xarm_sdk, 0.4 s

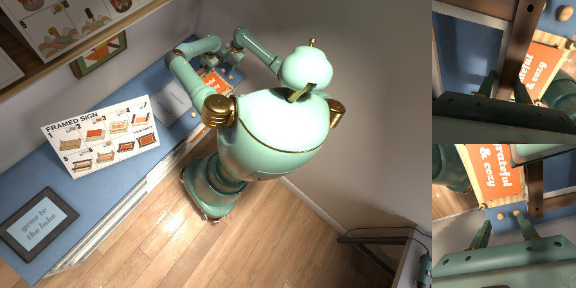R 537 29 913, -1 0 -100, 76 65 0, 57. L 530 164 859, 0 -1 -100, -75 -66 1, 38. Base. Camera -348 482 1986, 34 -27 -90, -11 -96 24
right.set_servo_cartesian([537.1, 29.1, 913.0, -179.7, -0.2, 130.7])
right.set_gripper_position(438)
left.set_servo_cartesian([530.1, 164.3, 858.6, 179.4, -0.2, -48.8])
left.set_gripper_position(295)
base.move(0.0, 0.0, 0.0)

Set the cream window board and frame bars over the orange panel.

right.set_servo_cartesian([537.0, 29.1, 912.9, -179.8, -0.2, 130.7])
left.set_servo_cartesian([502.7, 143.6, 859.4, 179.6, -0.2, -48.9])
left.set_gripper_position(223)
